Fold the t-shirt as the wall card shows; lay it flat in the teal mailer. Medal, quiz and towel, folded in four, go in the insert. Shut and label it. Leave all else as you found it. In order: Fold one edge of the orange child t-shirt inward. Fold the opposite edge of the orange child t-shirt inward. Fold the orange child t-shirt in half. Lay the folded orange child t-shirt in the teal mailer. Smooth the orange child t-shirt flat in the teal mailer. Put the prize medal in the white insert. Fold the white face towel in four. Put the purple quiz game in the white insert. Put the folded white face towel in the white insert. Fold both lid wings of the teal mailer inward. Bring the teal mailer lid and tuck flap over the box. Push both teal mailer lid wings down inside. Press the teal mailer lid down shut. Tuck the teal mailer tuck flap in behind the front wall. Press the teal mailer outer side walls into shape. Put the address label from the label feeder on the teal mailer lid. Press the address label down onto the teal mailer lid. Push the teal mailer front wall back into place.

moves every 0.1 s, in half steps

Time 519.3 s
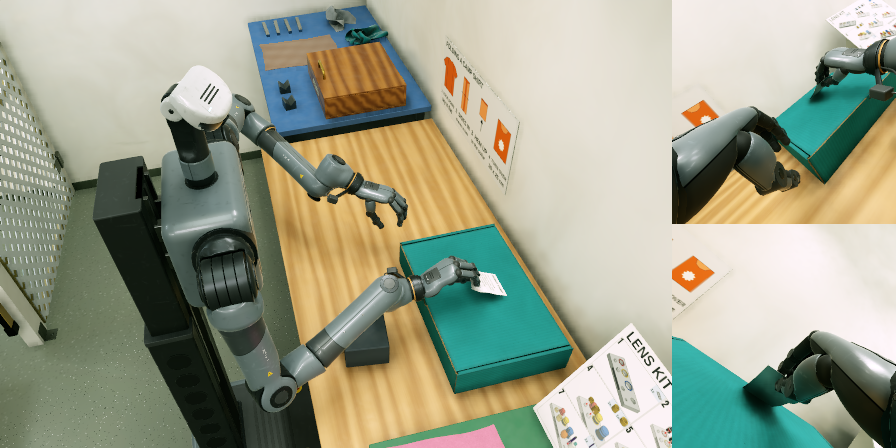C544 R568763474583553518552415512000t517542623i524554624m506555624r487552620e449760401 L522764527532593482407534515040t517481624i526425624m506425624r485425621e413709592

R494508499499500506500
R496508498499500506500
R497510500499500506500
R497510500499500506500
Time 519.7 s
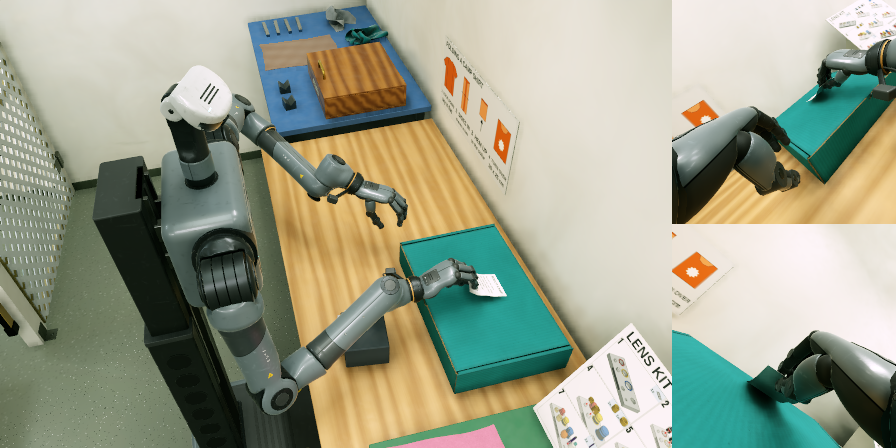C544 R567765474580557517555418512000t517542623i524554624m506555624r487552620e449760399 L522764527532593482407534515040t517481624i526425624m506425624r485425621e413709592

R496510498499500506500
R496508498499500506500
R497508500499500506500
R497510500499500506500
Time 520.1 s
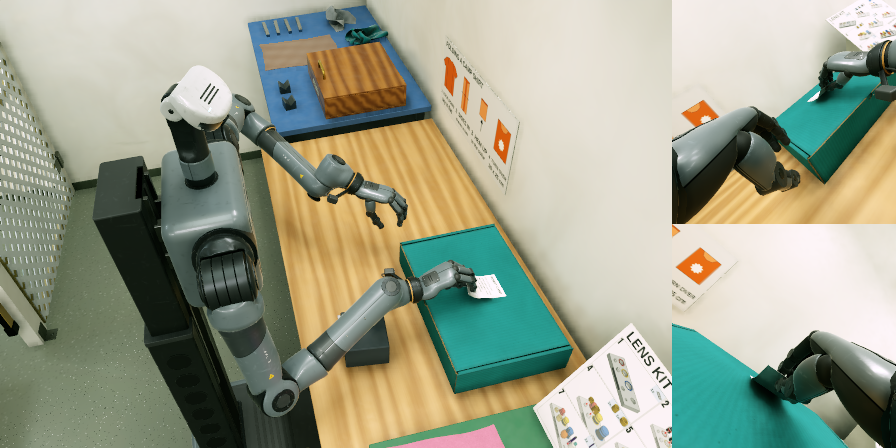C544 R566767474578560517559420513000t517542623i524554624m506555624r487552620e450759397 L522763527532593482407534515040t517481624i526425624m506425624r485425621e413709592

R497512500497500507500
R499510498497500507500
R499510498499500506500
R499512498499500506500
